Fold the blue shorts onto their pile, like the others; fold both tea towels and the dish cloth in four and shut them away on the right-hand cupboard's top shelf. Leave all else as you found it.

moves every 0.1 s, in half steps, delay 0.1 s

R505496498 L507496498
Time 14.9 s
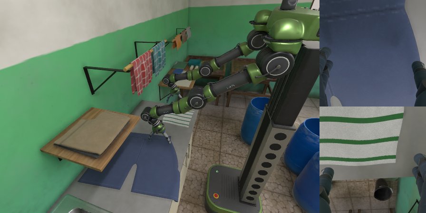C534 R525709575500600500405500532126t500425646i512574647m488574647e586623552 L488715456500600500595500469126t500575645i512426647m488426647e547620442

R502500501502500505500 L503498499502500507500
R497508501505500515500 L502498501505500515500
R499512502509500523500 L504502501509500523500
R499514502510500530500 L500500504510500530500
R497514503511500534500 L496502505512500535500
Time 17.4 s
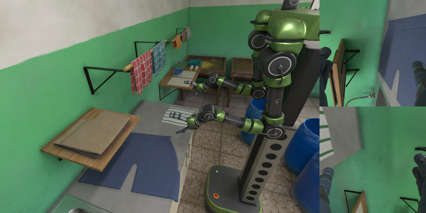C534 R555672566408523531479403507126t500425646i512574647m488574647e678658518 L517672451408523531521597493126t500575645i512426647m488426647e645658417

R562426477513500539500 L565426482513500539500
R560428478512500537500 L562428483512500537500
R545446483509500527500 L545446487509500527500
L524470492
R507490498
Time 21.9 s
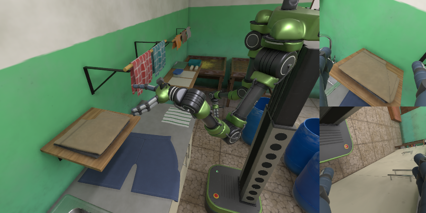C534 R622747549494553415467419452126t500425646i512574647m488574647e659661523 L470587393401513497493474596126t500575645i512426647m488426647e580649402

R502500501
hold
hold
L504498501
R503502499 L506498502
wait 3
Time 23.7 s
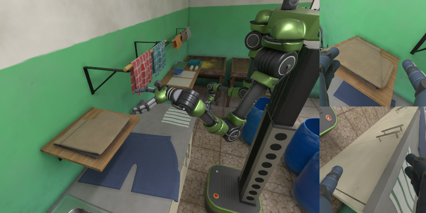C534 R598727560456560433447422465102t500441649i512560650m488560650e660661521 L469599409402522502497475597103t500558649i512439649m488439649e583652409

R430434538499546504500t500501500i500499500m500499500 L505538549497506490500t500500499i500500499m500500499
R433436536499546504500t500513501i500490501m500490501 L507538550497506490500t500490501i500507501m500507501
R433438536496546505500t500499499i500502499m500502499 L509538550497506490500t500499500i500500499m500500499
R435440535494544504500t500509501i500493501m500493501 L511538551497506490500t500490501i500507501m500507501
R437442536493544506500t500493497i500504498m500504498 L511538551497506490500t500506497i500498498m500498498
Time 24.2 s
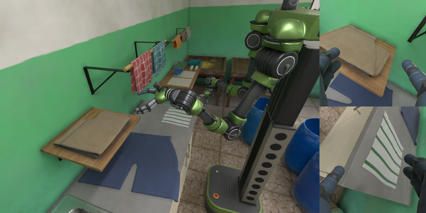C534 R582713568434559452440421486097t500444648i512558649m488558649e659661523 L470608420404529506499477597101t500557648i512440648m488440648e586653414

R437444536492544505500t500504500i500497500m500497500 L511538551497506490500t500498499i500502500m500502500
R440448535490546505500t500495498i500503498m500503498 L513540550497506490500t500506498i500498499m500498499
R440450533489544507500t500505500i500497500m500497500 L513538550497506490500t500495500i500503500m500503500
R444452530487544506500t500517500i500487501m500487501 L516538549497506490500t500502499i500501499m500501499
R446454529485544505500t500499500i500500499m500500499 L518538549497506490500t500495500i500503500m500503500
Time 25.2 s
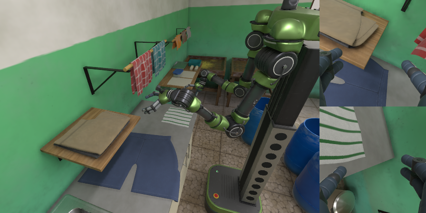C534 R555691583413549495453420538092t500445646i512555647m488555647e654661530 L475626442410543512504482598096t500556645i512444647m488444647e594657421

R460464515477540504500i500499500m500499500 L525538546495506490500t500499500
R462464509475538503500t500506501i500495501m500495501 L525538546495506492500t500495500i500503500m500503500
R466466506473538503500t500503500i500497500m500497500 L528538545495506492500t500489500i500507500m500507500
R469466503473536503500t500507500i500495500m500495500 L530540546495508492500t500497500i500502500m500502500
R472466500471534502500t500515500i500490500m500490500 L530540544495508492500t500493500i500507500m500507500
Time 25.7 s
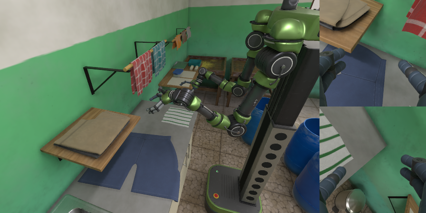C534 R546684586413548512470429564088t500447646i512552647m488552647e651661532 L480635452414549514507486599084t500550646i512448647m488448647e598658423

R474466495470534501500t500503500i500498500m500498500 L530538544495508492500t500504500i500500499m500500499
R476468489468532501500t500509500i500492500m500492500 L531540542493506491500t500502500i500501500m500501500
R480468486466532500500t500494500i500501500m500501500 L534538541493506491500
R481466482466530500500t500497500i500499500m500499500 L536538541493506491500t500499500i500501500m500501500
R483466477464528499500 L536538539493508491500t500494500i500505500m500505500
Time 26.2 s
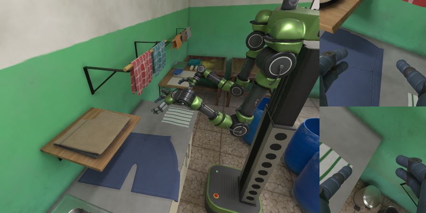C534 R540677585418552523489446584071t500457646i512545647m488545647e648660534 L486644462418556515512490599080t500548646i512452647m488452647e603659425

R487466473465526497500t500501500 L537538538493508491500t500497500i500503500m500503500
R490466470463526497500t500506500i500497500m500497500 L538538536492508493500t500493500i500506500m500506500
R492464465463524497500t500503500 L540538536492506493500t500486499i500511500m500511500
R494462459462524494500t500509499i500493499m500493499 L540538535492506493500t500497500i500502500m500502500
R495460456460522493500t500501500i500497500m500497500 L541536533492506493500t500501500i500501500m500501500
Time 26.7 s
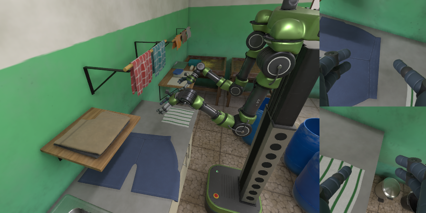C534 R537670580424560524507471596070t500457646i512544647m488544647e646660535 L494653471423562516516495599065t500541646i512458647m488458647e609660425

R499458452460520491500t500505500i500496500m500496500 L542536531492508493500t500506500
R501460451460516491500t500498500i500501500m500501500 L540534530492508493500
R503472463472510494500 L529524520
Ri500501500m500501500
hold
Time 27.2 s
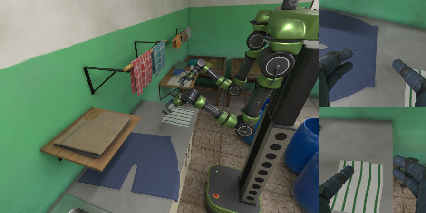C534 R536662570431570516520498598064t500459645i512541647m488541647e643660536 L502661478427566516521500598066t500542645i512459647m488459647e613661425

hold
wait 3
R503496499 L501498498
hold
hold
hold
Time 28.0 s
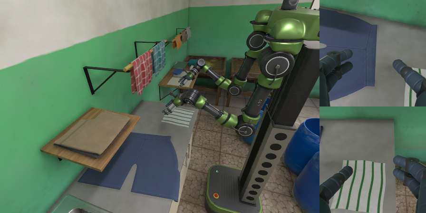C534 R537661569431571515521500598066t500458645i512541647m488541647e643660536 L503661478427567516521500598066t500542645i512459647m488459647e613661425

hold
R502504501e500506500 L503504499e497506501
R502516501e500516500 L503516499e497516501
R503530499e500532500 L503530499e497532501
R503542499e500544500 L503542499e497544501
R503554499e501552498 L503554499e500550500
R503562499e503552497 L503562499e503552499
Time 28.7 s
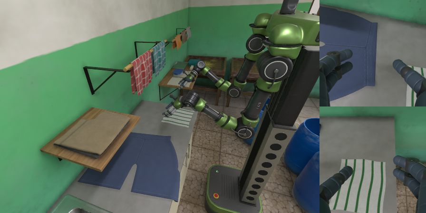C534 R537667569431571515521500598066t500458645i512541647m488541647e643664536 L503667478427567516521500598066t500542645i512459647m488459647e614665425

R503560499e503552499 L503560499e503552499
R503554499e500552500 L503554499e500552500
R503550499e498552499 L503548499e497552501
R501550498e500552500 L501548498e497552501
R501550498e500552500 L501550498e497550501
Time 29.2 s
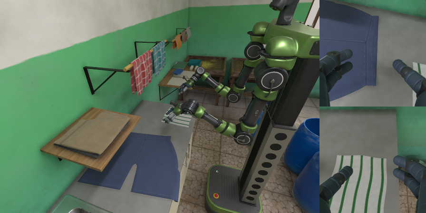C534 R537680570431571515521500598066t500458645i512541647m488541647e644676535 L503680478427567516521500598066t500542645i512459647m488459647e614677425

R501548498e497550501 L501548498e497550501
R503548499e500550500 L503548499e497550501
R503548499e500550500 L503548499e497550501
R503548499e500550500 L503548499e497550501
R503546499e497550501 L503548499e497550501
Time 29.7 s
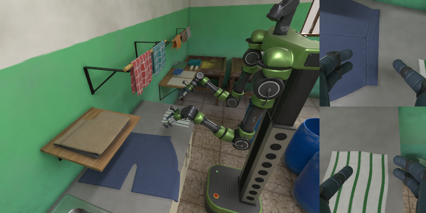C534 R537691569431571515521500598066t500458645i512541647m488541647e644687535 L503691478427567516521500598066t500542645i512459647m488459647e614688425

R503548499e500550500 L503550499e497550501
R503548499e497550501 L503548499e497550501
R503550499e500550500 L503548499e497550501
R503546499e497550501 L503544499e496550500
R502536501e494550504 L500536500e492550503
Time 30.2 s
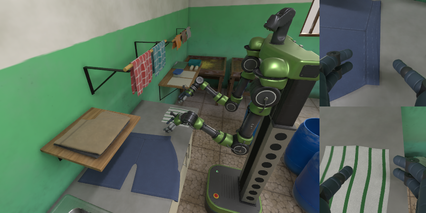C534 R537702569431571515521500598066t500458645i512541647m488541647e644698535 L503702478427567516521500598066t500542645i512459647m488459647e614699425

R500524500e494538504 L500524500e492538503
R500510500
hold
hold
hold
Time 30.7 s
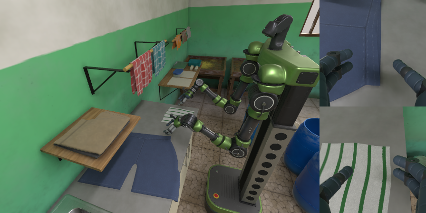C534 R536706570431571515521500598066t500458645i512541647m488541647e643705536 L503706478427567516521500598066t500542645i512459647m488459647e613706425

hold
hold
B500501500
L503500499 B502506500
B506514499
B509523499
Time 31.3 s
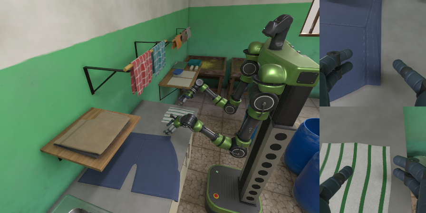C534 R536706569431571515521500598066t500458645i512541647m488541647e643705535 L503706478427567516521500598066t500542645i512459647m488459647e613706424

B512531499
B515538499
R500498494 B518545498
B519551498
B521556498
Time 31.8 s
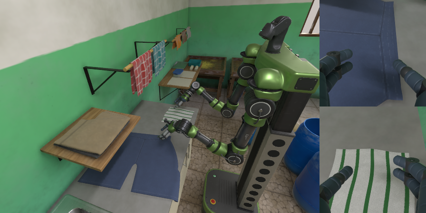C534 R526706557431571515521500598066t500458645i512541647m488541647e631705521 L492706465427567516522500598066t500542645i512459647m488459647e600706410

B523559498
B524562498
B525564497
B526566497
B526566498
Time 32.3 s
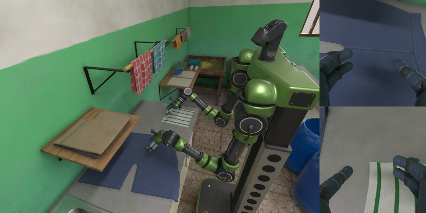C534 R503706529431571516522500598066t500458645i512541647m488541647e609705494 L468706438427567517523500597066t500542645i512459647m488459647e578706384

B524564498
B523561498
B522558498
B521553498
B519548498
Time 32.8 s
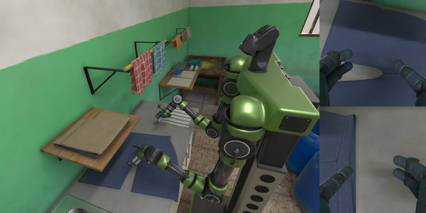C534 R482706504431571516523500597066t500458645i512541647m488541647e586705466 L446706413428567517523500597066t500542645i512459647m488459647e554706356

B517542498
B514535498
B511527499
B507519500
B504511500
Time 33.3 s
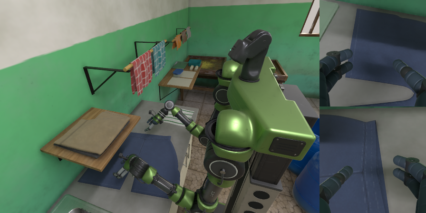C534 R466706486432571517524499597066t500458645i512541647m488541647e572705449 L430707396428567518524500597066t500542645i512459647m488459647e539706339

hold
hold
hold
hold
hold
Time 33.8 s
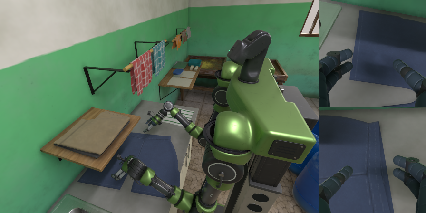C534 R464706484431571517524500597066t500458645i512541647m488541647e570705447 L428706393428567518524500597066t500542645i512459647m488459647e537706337

hold
hold
hold
hold
R474506505500500496500 L470506506500500496500
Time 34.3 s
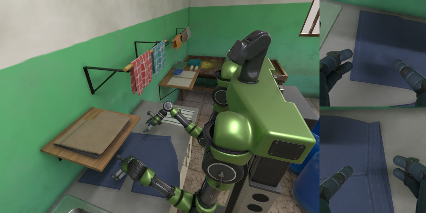C534 R464706484431571517524500597066t500458645i512541647m488541647e570705447 L427706393428567518524500597066t500542645i512459647m488459647e537706337

R447512510497498490500 L436512510498498493500
R424518514496498488500 L409518515498498489500
R420520514497498486500 L403520514496498488500
R422520515497500486500 L403518514496498488500
R424518514499498487500 L407516514498498489500
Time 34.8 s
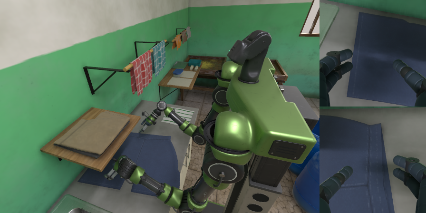C534 R453709486436575515523500597066t500458645i512541647m488541647e559702452 L414709395432571516523500597066t500542645i512459647m488459647e524703342

R424516514498498489500 L409516515498498489500
R424516514499498487500 L409516515498498489500
R422518513497500486500 L407518514498498489500
R422518513497500486500 L404518515498498489500
R422518513496498488500 L404518515498498489500
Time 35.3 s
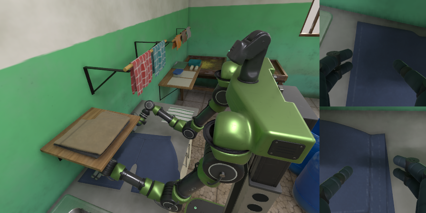C534 R436714489444582513522500598066t500458645i512541647m488541647e543694460 L393714399438577514522500598066t500542645i512459647m488459647e503695348

R429516514498498489500 L411516513498498489500
R452510509 L441510508
R477504504500500496500 L473502503499500497500
hold
hold
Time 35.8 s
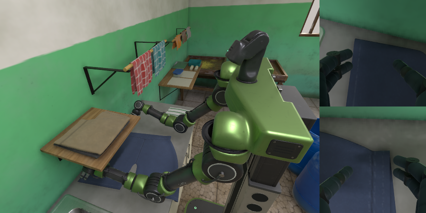C534 R422718492451586511521500598066t500458645i512541647m488541647e530685465 L377718401444582512521500598066t500542645i512459647m488459647e487684352

hold
R494504500502506501500t500501500 L492508503497500503500t500499500i500501500m500501500
R483512500504510500500t500505500i500496500m500496500 L481518506494502504500t500495500i500504500m500504500
R475516499507514498500t500502500i500497500m500497500 L474524507493502506500t500497500i500502500m500502500
R474516501507514498500t500507500i500494500m500494500 L474524507493502508500t500492499i500506499m500506499
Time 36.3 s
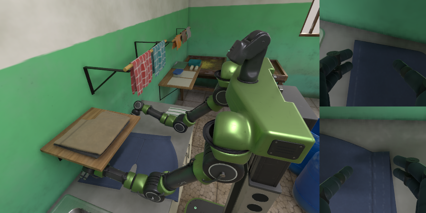C534 R421718492452587513524499597064t500459645i512541647m488541647e529684464 L376719402443581511521502598064t500541645i512460647m488460647e486683352

R474514501507516498500t500501500i500498500m500498500 L476524506493502508500t500499500i500501500m500501500
R476514502507516498500t500507499i500495499m500495499 L476524506493502508500t500493500i500506500m500506500
R476514502507516498500t500499500i500499500m500499500 L476522506493502508500t500501501i500501501m500501501
R477514500507514498500t500499500 L476522506493502508500
R483514500504510500500 L485518505i500499500m500499500
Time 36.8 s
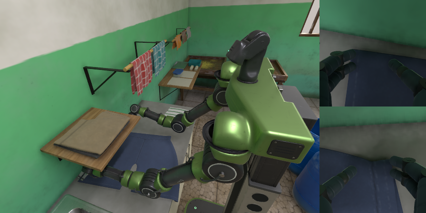C534 R415722493455586523535493594052t500465645i512535646m488535646e525682462 L369724403439579507522508597052t500534645i512466646m488466646e482679355

R494514500 L493512502499500504500
R500514500 L500508500
R503514499 L503504499
R503514499 L503504499
R503514499 L503504499
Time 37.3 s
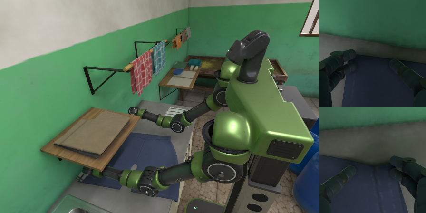C534 R413725493457586526539491592056t500463645i512536647m488536647e524681462 L367728404437577506522511597055t500537646i512465647m488465647e481677356

R503514499 L503504499
R503512499 L503504499
R503508499
hold
hold
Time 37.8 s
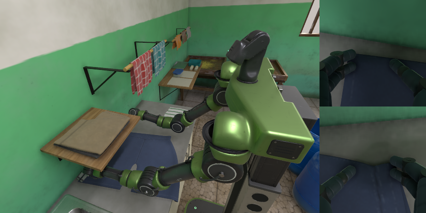C534 R413729493456586526539491592056t500463645i512536647m488536647e524681462 L367729404436577506522511597055t500537646i512465647m488465646e481677356

hold
R503502499 L503502499
R503504499t500500501 L503504499t500500499m500499500
R503506499 L503506499
L503508499
R503508499
hold
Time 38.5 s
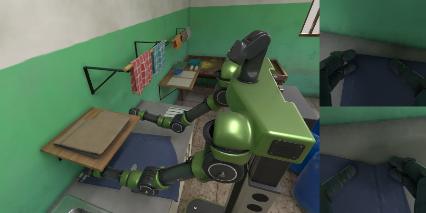C534 R413729493456586526539492592055t500463646i512536647m488536646e524681462 L367729404436577506522510597055t500537645i512465647m488464646e481677356

hold
R502506501 L503504499t500501501
R503504499t500501500
R501504498t500509498i500494499m500494499 L504502501498500499500t500491499i500507499m500507499
R500504496501502498500t500519496i500486498m500486498 Lt500481495i500515497m500515497
R500504494503502499500t500532489i500476494m500475494 L505504504496498500500t500467489i500526494m500526494
R499502491t500536483i500470490m500468490 L504502506t500464484i500529490m500531490
R499502491503500499500t500525489i500477493m500475493 L505502508497498501500t500477491i500521494m500523494
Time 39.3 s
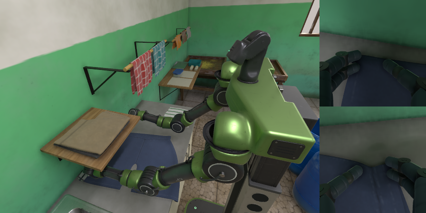C534 R412729493457586527539491592037t500475644i512528645m488530645e524681461 L367729404436577506522511597036t500525643i512473645m488471645e481677356

R499500491503502499500t500510497i500488497m500486497 L505500508497498501500t500520509i500486505m500487506
R498496493t500495505i500501502m500500502 L506498507497498501500t500526512i500480508m500476509
R501498492503502499500t500484510i500510505m500510505 L506498507497496501500t500522510i500484506m500475509
R500498494503502499500t500476511i500517506m500517506 L505502504496496500500t500509503i500494502m500481505
R498500493504502500500t500481509i500513505m500515506 L504504506496496500500m500494501
